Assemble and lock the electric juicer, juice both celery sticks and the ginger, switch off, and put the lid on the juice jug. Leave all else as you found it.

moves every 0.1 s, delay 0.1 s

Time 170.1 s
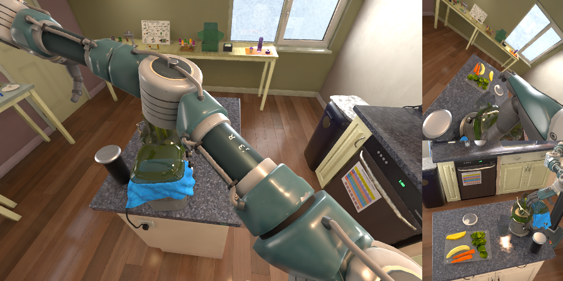C545 R411564370501600505521495598096t515464606i521630606m504631608r488631605l469625583e482536313 E472545

hold
hold
hold
hold
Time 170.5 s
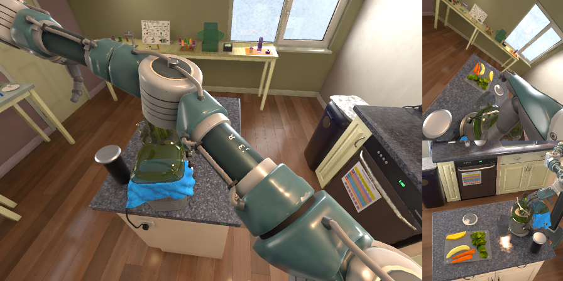C545 R411564370501600505521495598096t515464606i521630606m504631608r488631605l469625583e482536313 E472545

hold
hold
hold
hold
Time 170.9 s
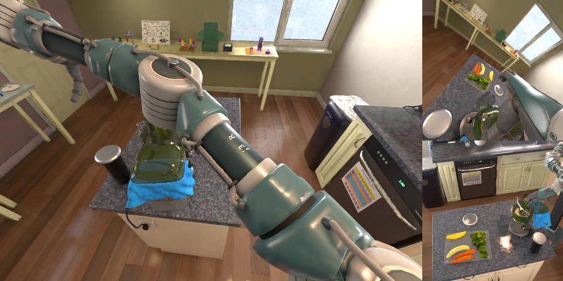C545 R411564370501600505521495598096t515464606i521630606m504631608r488631605l469625583e482536313 E472545

hold
hold
hold
hold
